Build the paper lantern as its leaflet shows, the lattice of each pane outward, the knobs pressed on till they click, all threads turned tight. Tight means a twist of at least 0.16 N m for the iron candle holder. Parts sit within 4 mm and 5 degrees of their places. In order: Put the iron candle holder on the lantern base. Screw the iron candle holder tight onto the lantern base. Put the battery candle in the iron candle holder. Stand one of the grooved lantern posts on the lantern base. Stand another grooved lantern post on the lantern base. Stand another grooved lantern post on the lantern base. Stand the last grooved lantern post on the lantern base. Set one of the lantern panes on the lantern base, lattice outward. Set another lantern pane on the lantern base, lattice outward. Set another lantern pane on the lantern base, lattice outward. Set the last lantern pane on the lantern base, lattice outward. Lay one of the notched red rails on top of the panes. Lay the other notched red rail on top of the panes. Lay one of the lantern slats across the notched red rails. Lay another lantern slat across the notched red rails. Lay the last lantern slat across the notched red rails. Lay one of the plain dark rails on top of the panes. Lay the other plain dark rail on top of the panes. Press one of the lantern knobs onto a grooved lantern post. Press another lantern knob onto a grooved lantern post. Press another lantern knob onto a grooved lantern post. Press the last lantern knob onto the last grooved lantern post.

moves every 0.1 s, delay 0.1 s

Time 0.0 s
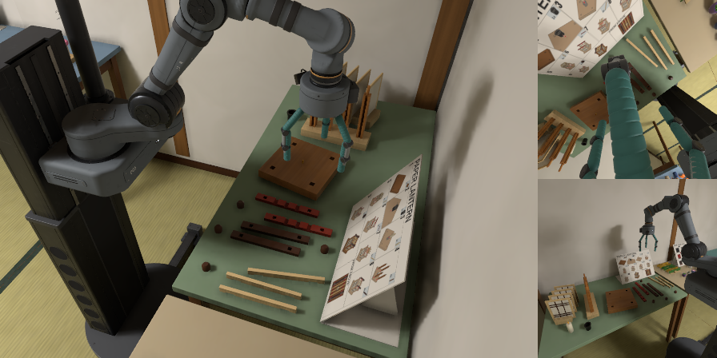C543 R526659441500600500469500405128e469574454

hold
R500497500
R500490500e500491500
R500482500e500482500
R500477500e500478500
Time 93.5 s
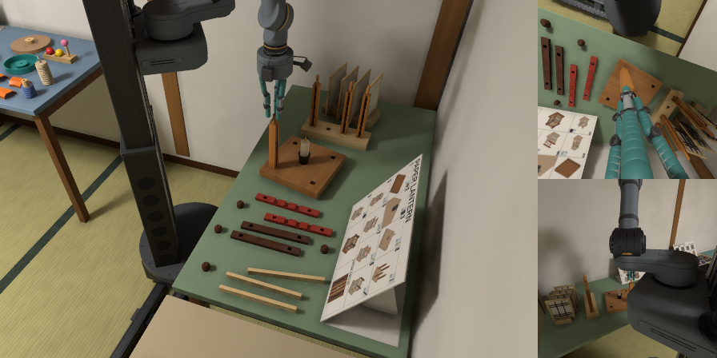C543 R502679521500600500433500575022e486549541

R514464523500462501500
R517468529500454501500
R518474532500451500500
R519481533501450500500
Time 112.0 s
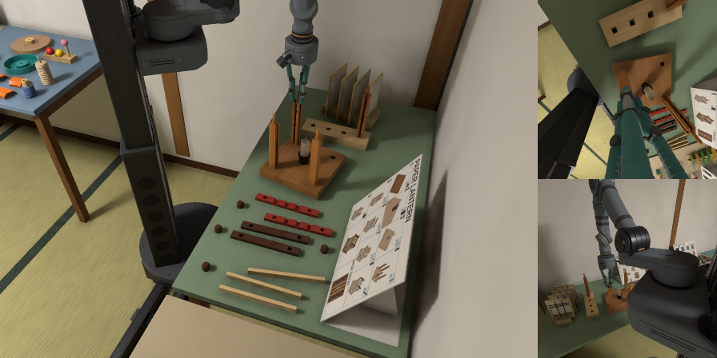C543 R522689553500600500600500499022e513557554

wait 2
R500489501
R500478501
R500472500e473479506
R504470501500501500500e473481507
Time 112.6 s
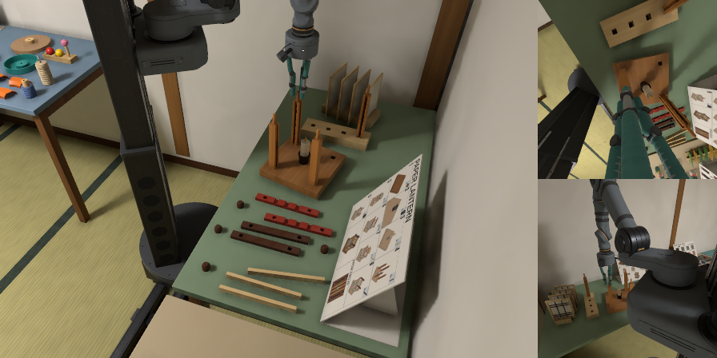C543 R522682553500600500600500499022e506551556

R520469504500504500500e480486510
R538471507500507501503e492494510
R551478510500509501503e507505509
R558485512500510500500e519512508
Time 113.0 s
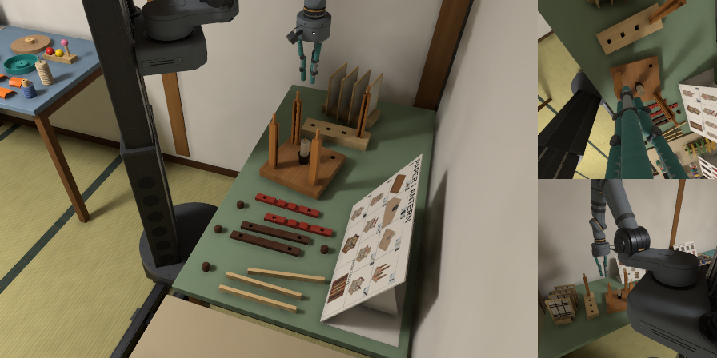C543 R536670555500600500600500490025e502548560

R560491513501510500500e527518507
R560495514501510499500e530523506
R560498514500510499500
R560502514500510499500
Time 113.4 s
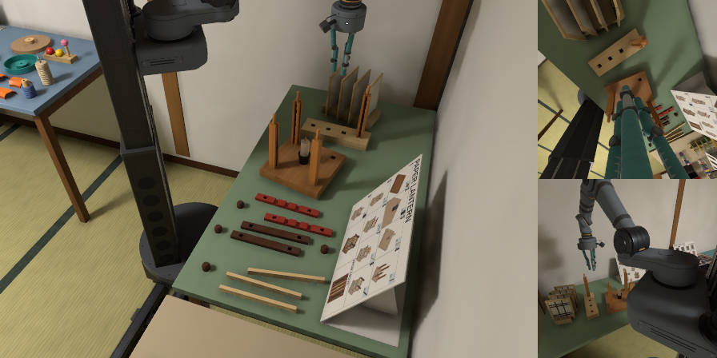C543 R561667561499600500597501476025e514558563

R557511512500509499500
R550519511500508498500
R531524507
R513525503
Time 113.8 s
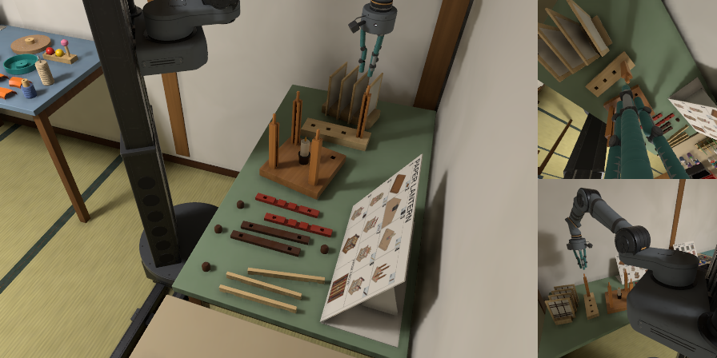C543 R581674566498600500594501465025e528575564

R503516500
hold
hold
hold
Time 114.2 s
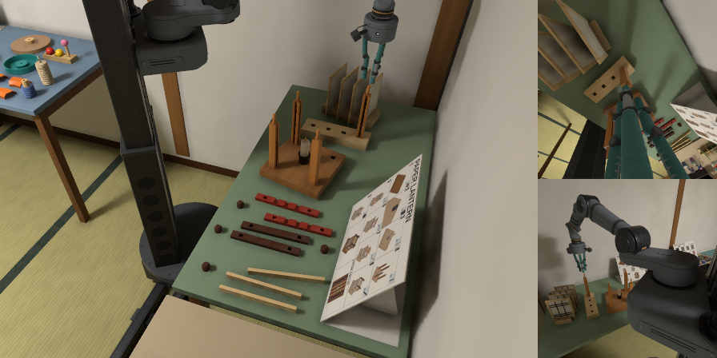C543 R582678565500600500594500465025e529577564

R501508499
R501516499
R501522499
R501523499
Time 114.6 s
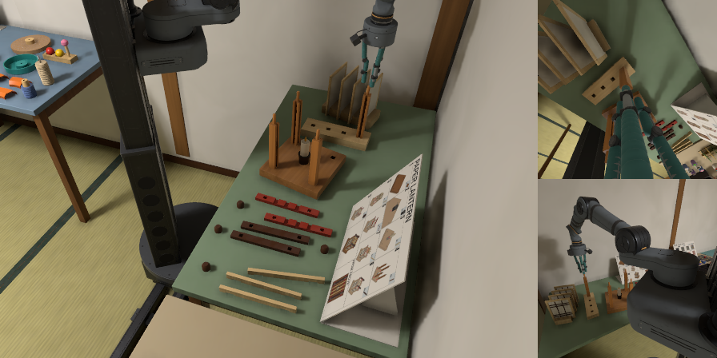C543 R582684565500600500594500465025e530581564

R500521500501501500500
R500517500
R501510499
hold
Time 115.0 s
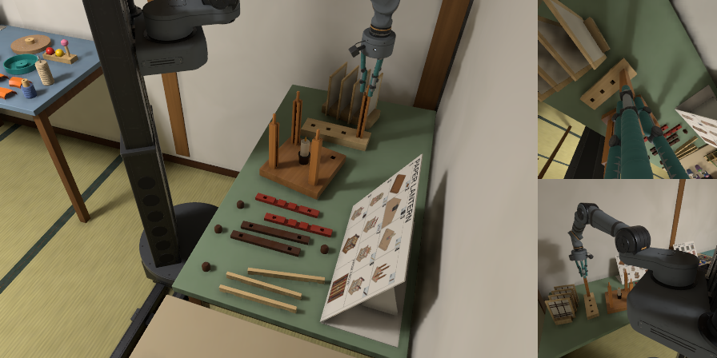C543 R582691565500600501593501465025e532585563

hold
R500499501500499500475
hold
R500500500
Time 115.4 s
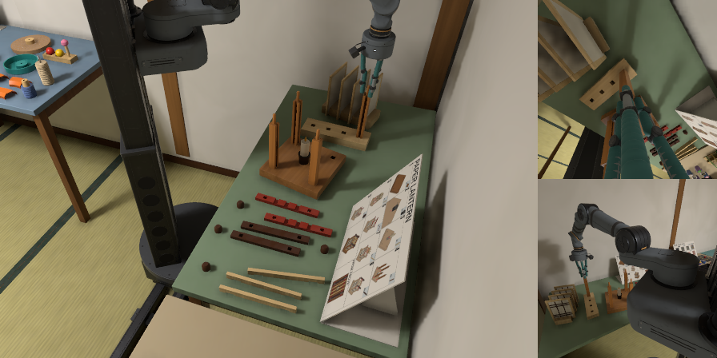C543 R582691565500600501594500465022e532585564

hold
hold
hold
hold
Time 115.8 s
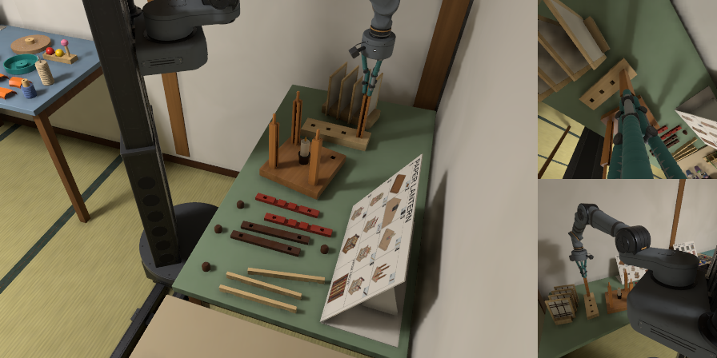C543 R582691565500600501594500465009e532585563

hold
hold
hold
R500490500
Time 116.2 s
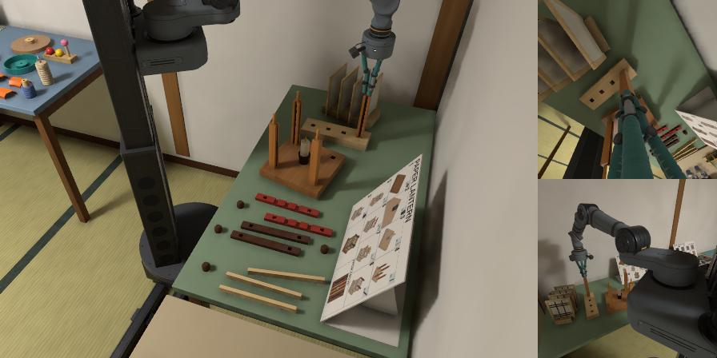C543 R582691565500600501594500465008e532585563

R500480500
R499473499
R497470497500501500500
R488469487500502500500
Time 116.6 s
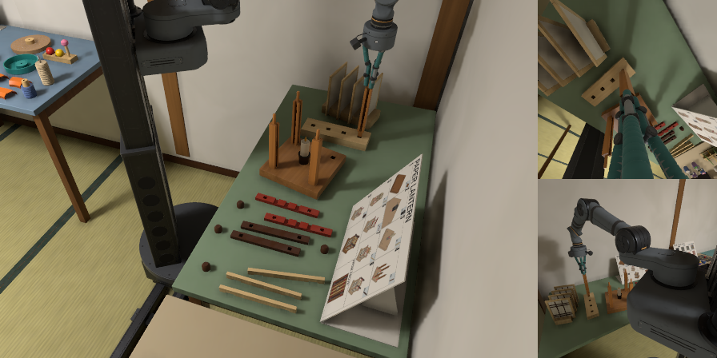C543 R582681565500600501594500465008e529578563

R477470475500503500500
R468476465500505501500
R464484460499507502500
R462494457499507502500
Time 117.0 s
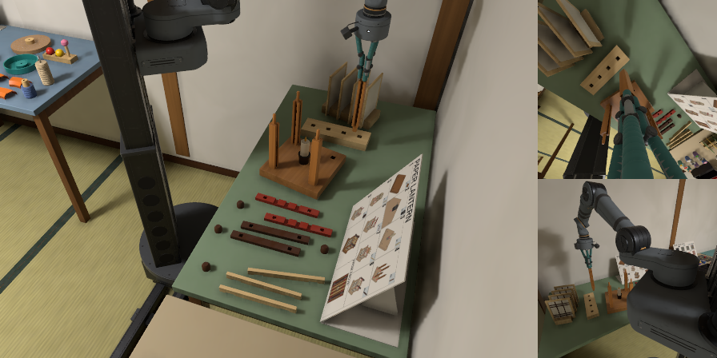C543 R570670551501600500591499458008e520563556

R462502458499506501500
R466513462500506501500
R471522468500505501500
R483526481
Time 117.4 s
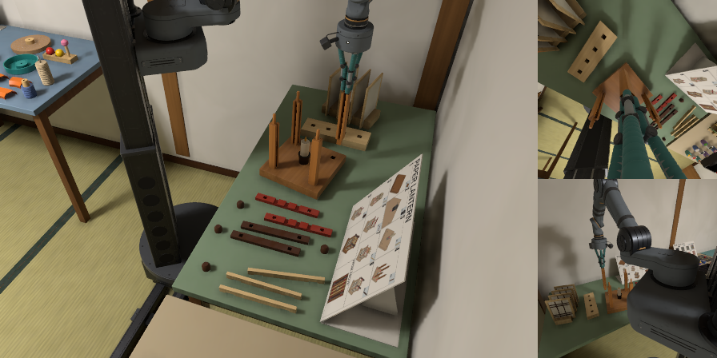C543 R555675535501600500587499451008e514559546

R495524493
R500514500
R500504501
hold
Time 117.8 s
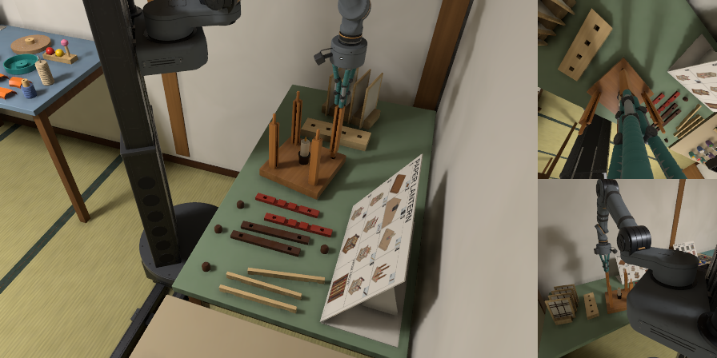C543 R553681533500600500587500450008e517562544

hold
hold
R501500500
R501501500
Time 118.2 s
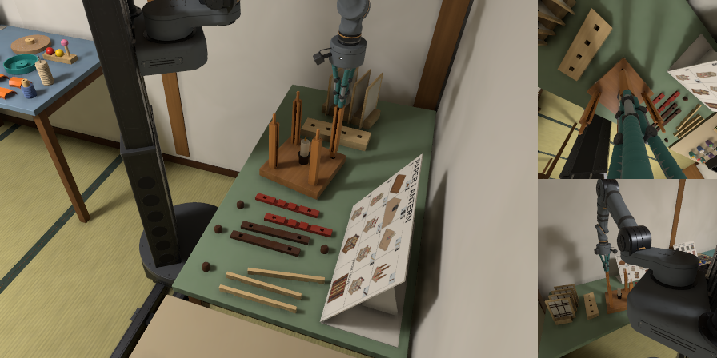C543 R553681533500600500587500450008e517562544

R501503501500499500500
R501505501500498500500
R501506501500498500500
R500506500
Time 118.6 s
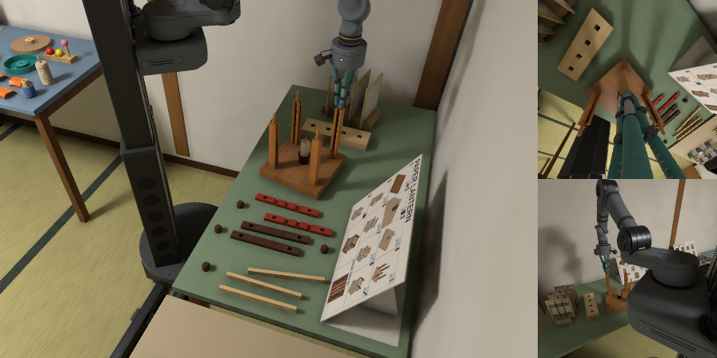C543 R554683534500600500588500452008e518563544

R500506500
R500506500
R500506500
R500506500
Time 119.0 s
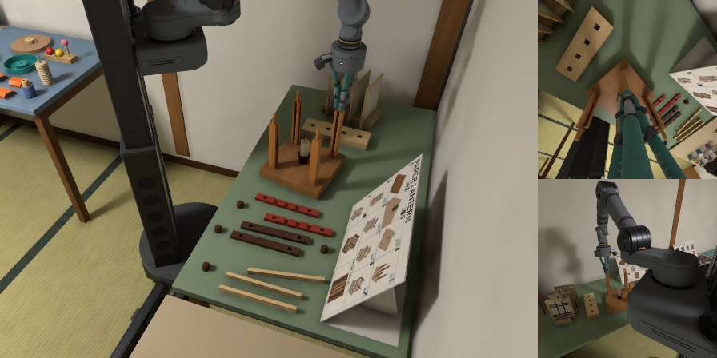C543 R554686534500600500588500452008e519565544

R500505500
R500505500
R500506500
R500506500
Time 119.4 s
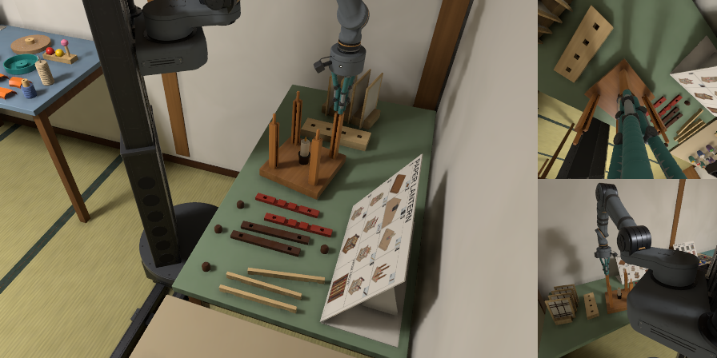C543 R554688534500600500588500452008e520566543

R500506500
R500504500
R500500500
hold
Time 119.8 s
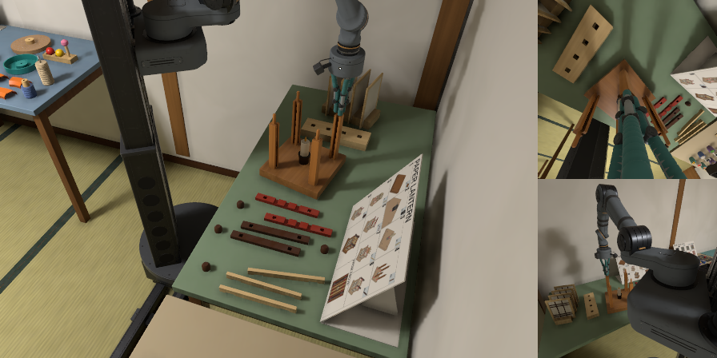C543 R554689534501600500588499452008e521567543

R501500500
hold
hold
hold
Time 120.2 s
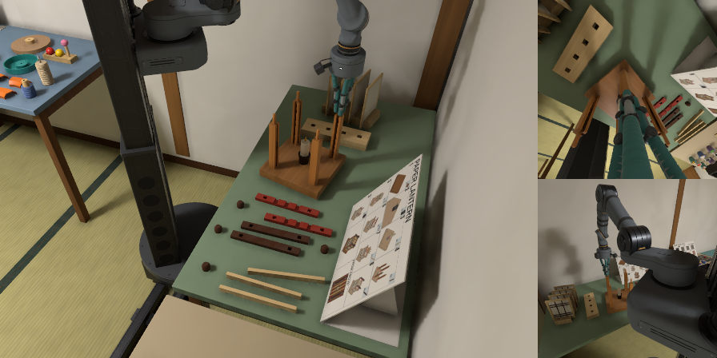C543 R554689534500600500588500452008e521567543

R500500500500500500514
hold
hold
hold
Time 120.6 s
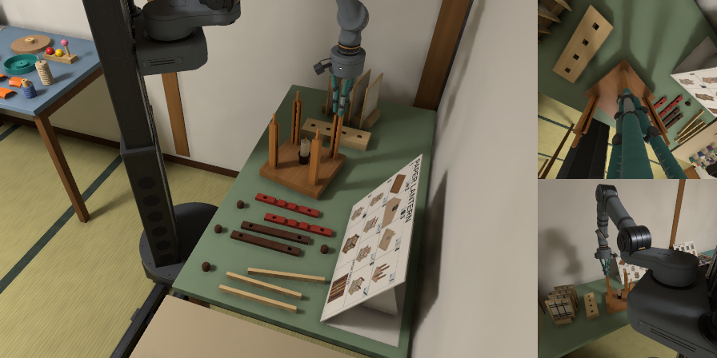C543 R554689534500600500588500452021e521567543

hold
hold
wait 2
R500489500
R500478500
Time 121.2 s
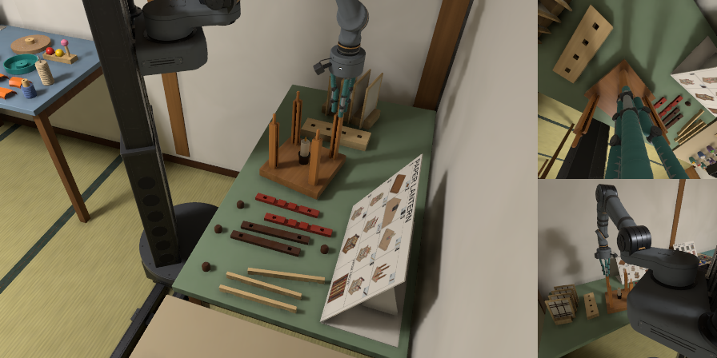C543 R554687534500600500588500452022e520565544

R499471501
R500470506500502500500
R503473524500508501500
R505479544500515501500
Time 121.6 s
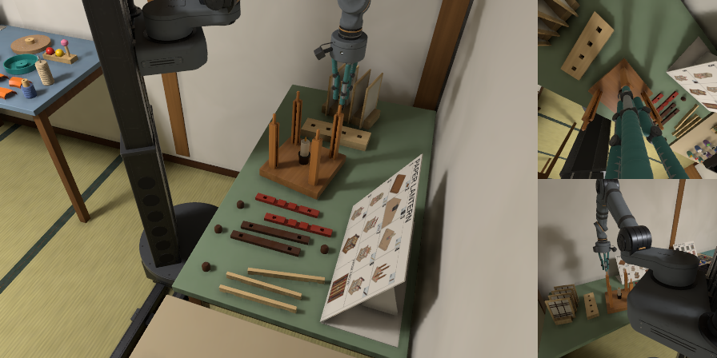C543 R554675537501600500585500448022e514558548

R506487558500519500500
R506495562500521500503
R507501561500522500500
R508505561500523501500
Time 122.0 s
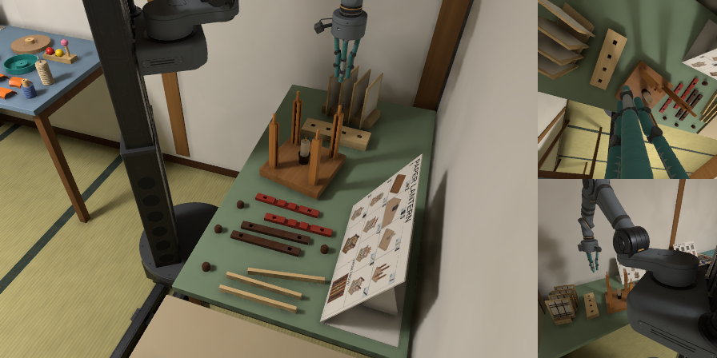C543 R557672563500600499566499425025e513558565

R507508561501523500500
R507510562501523500500
R507511560500523499500
R507513560500524499500
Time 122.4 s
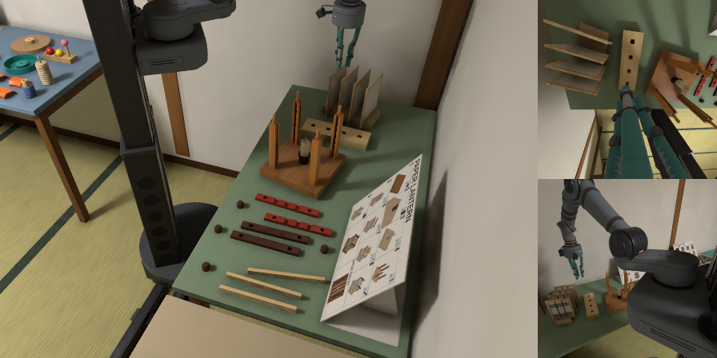C543 R560676589499600499536500407025e516564582

R507514560501523499500
R508516559501523499500
R507521555501521500500
R506527549501518500500
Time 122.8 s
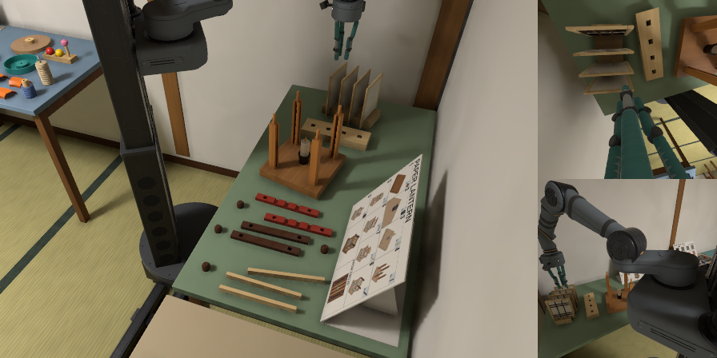C543 R563683614499600499503500400025e518576598

R505529530501512499500
R503527511
R501516500
R501505498
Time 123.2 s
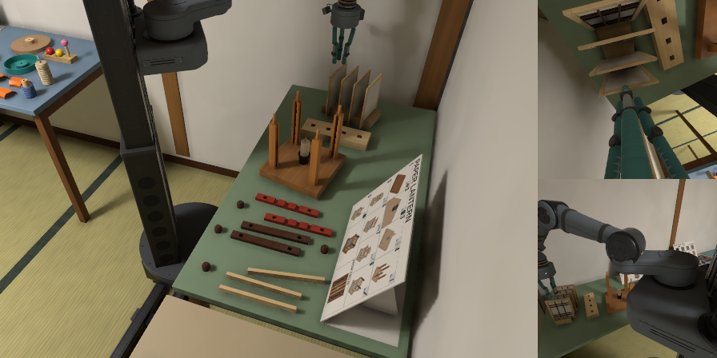C543 R564694622499600500493500400025e520586604

hold
hold
R500510498
R500520497500500499500
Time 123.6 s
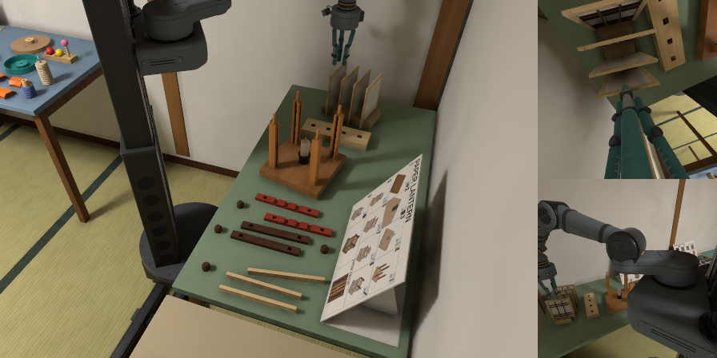C543 R564695622500600500493500400025e520586604

R500524497
R500521499
R500513500
hold
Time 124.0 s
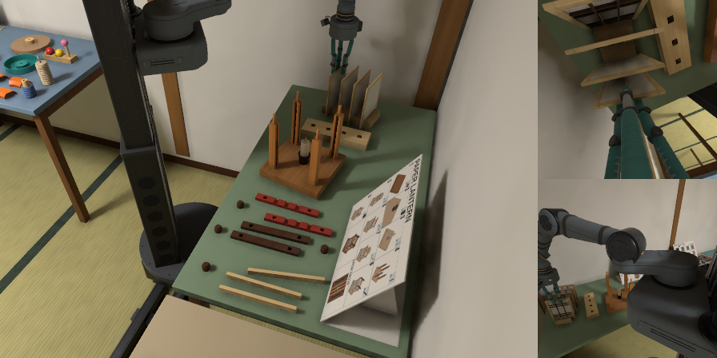C543 R564704621500600500493500400025e521592604

hold
R500500500500500500475
hold
hold
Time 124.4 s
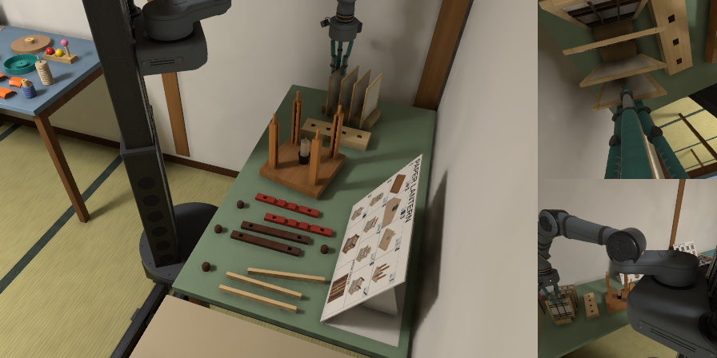C543 R564704621500600500493500400018e522592604

hold
hold
hold
hold
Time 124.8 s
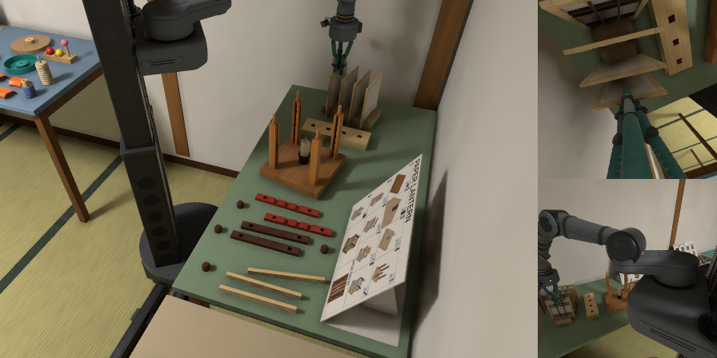C543 R564704621500600500493500400011e522592604

hold
hold
hold
R500489500
R500477499
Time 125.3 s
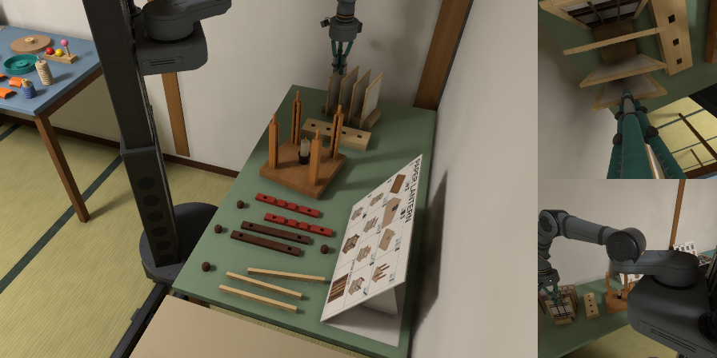C543 R564704621500600500493500400011e521591604

R499470499
R497468496
R489463488
R480458477
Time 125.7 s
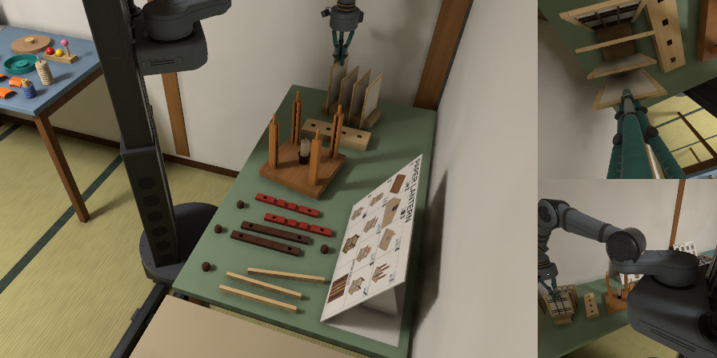C543 R563690620501600501493501400011e517578602

R472457469
R467459464
R466462462e468461480
R466464461e466465479
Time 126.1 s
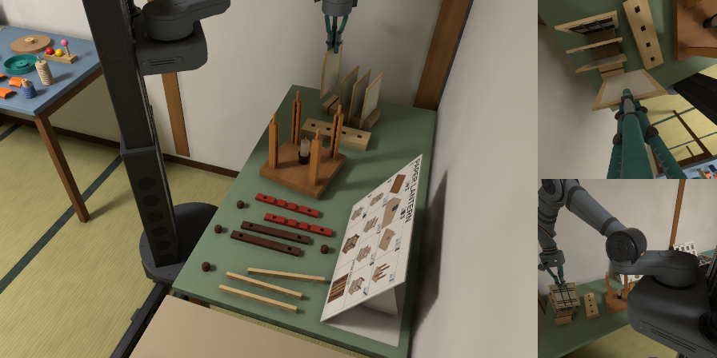C543 R551672607502600501493501400011e505558593

R465464462
R466464461498499502500
R466464460
R465465459
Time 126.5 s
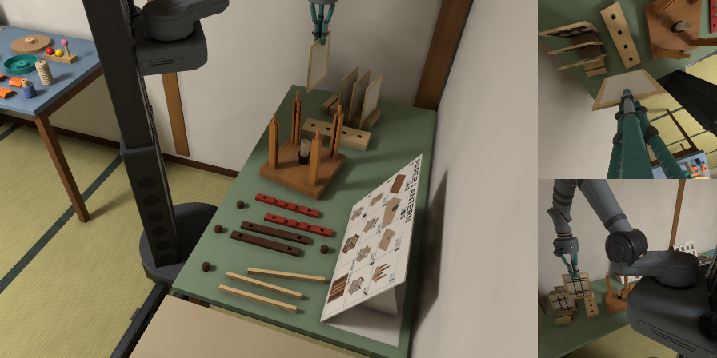C543 R537657590502600500494500400011e488544583

R466466459
R467467458499499502500
R469469454
R472473450500499502500
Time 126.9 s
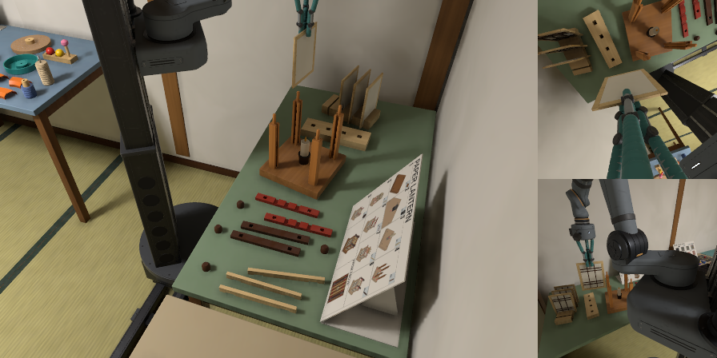C543 R523642573502600500495500400011e469537575

R477478446500499502500
R482484443
R486495443499499501500
R489505447499499501500
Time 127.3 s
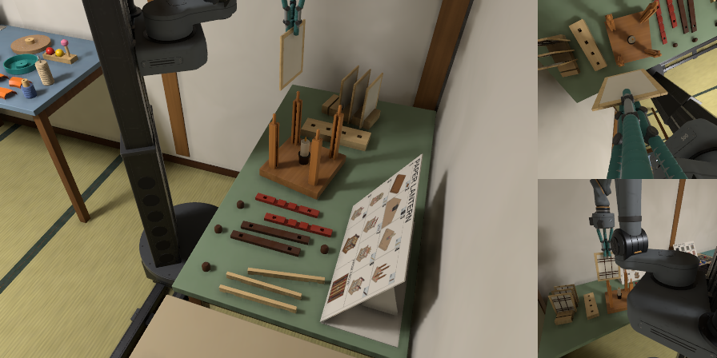C543 R513633550501600501496501400011e462536567

R493516465
R498522485
R500516498
hold
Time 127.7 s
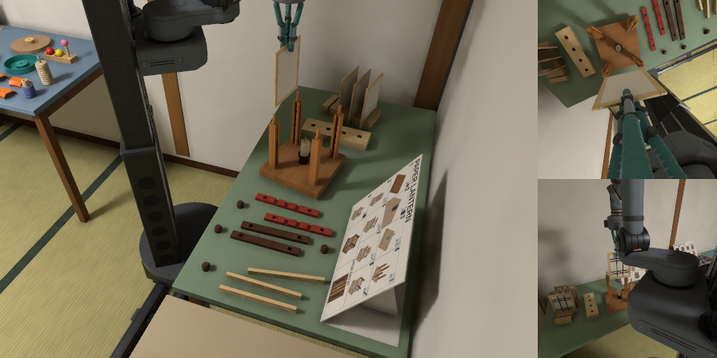C543 R511640537500600500497500400011e466536562

hold
hold
hold
hold
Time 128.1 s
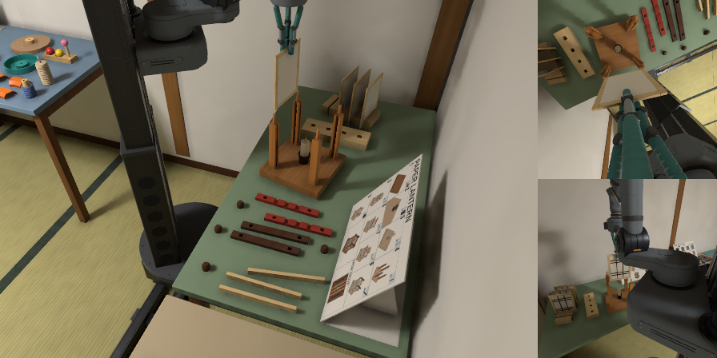C543 R511640538500600500496500400011e466536562

R501502500
R501503500500499500500
R501504501
R501505501
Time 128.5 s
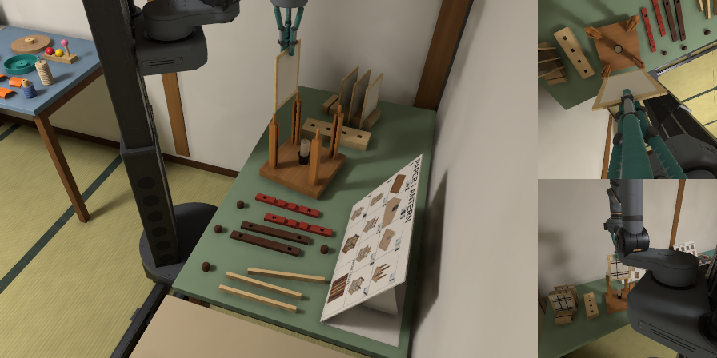C543 R511641538500600500497500400011e467536562

R501506501
R500506500
R500505500
R500505500
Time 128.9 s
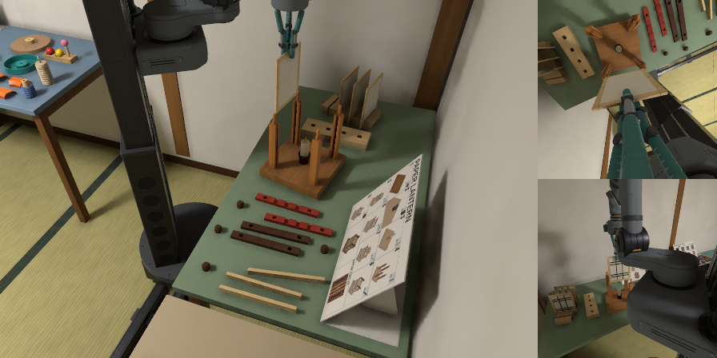C543 R511644538500600500497500400011e469536561

R500505500
R500505500
R500505500
R500505500
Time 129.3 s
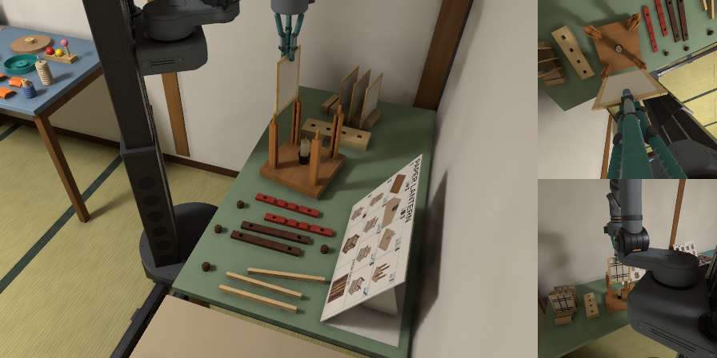C543 R511646538500600500497500400011e470536561

R500505500
R501505500
R500505500
R500506500
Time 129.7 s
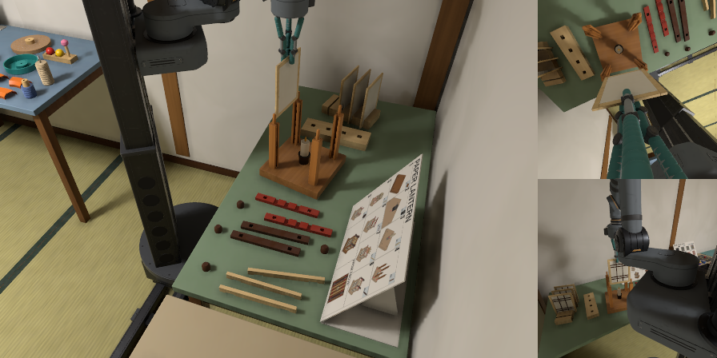C543 R512648538500600500497500400011e471537560

R500506500
R500505500
R500505500
R500505500
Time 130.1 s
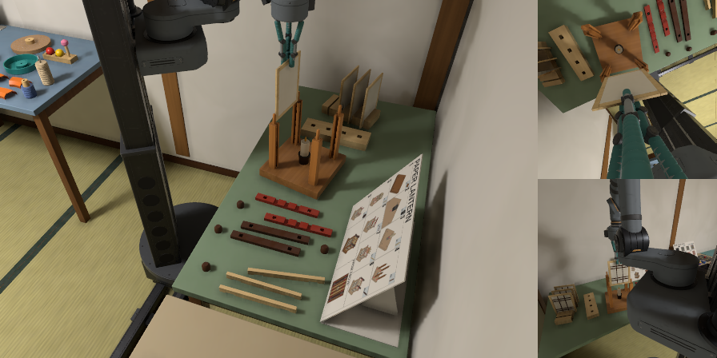C543 R512651538500600500497500400011e473537559

R500505499
R500505500
R500504500
hold
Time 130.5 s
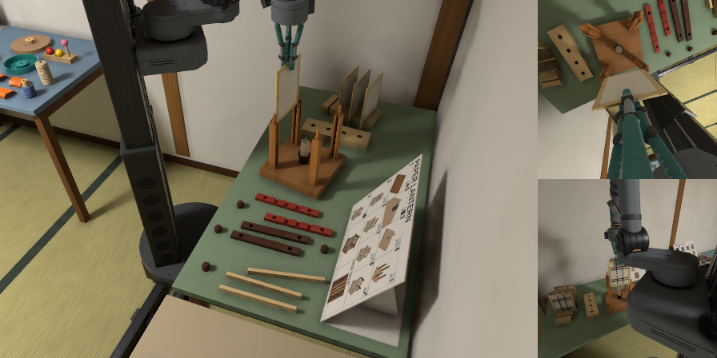C543 R512653538500600500497500400011e475537558

hold
hold
R500511500
R500522500e519506496
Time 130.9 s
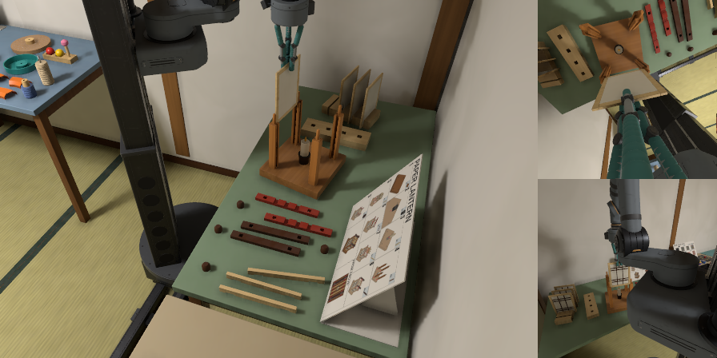C543 R511655538500600500497500400011e476538557

R500530499e524511495
R500533500e524514492
R500535500e523518492
R500535499e522520491
